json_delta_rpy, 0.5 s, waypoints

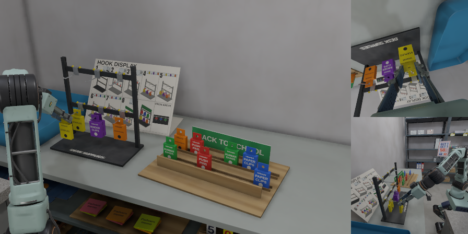R 560 367 149, 71 5 -70, -6 100 1, 34. Base. Camera -437 -622 780, 81 41 -43, 45 -89 -1

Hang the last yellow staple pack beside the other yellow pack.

{"arm": {"position": {"x": 18.4, "y": 1.5, "z": 7.5}, "grip": 0.19}, "base": {"forward": 0.0, "left": -0.2, "turn_left": 0.0}}
